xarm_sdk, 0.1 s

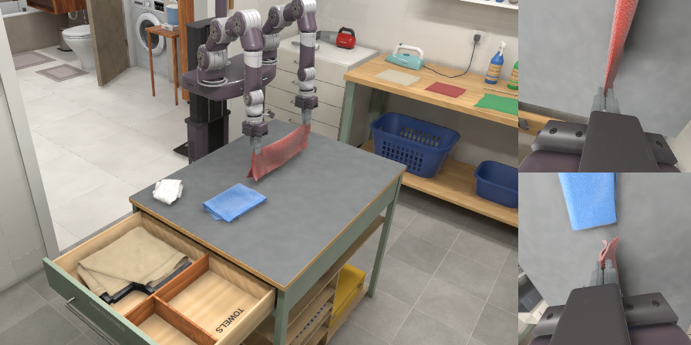R 378 -278 1005, 14 -4 -99, -99 0 -14, 5. L 383 88 1006, 14 -4 -99, -99 1 -14, 5. Base. Camera 1362 -1584 1911, -51 69 -52, 79 61 4
right.set_servo_cartesian([378.0, -278.4, 1005.4, -172.2, -2.2, -90.0])
right.set_gripper_position(49)
left.set_servo_cartesian([382.8, 88.4, 1006.1, -171.9, -2.3, -90.9])
left.set_gripper_position(48)
base.move(0.0, 0.0, 0.0)

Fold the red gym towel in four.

right.set_servo_cartesian([413.9, -278.3, 1013.4, -169.7, -2.5, -90.2])
right.set_gripper_position(61)
left.set_servo_cartesian([419.0, 88.4, 1014.9, -169.4, -2.6, -91.0])
left.set_gripper_position(60)
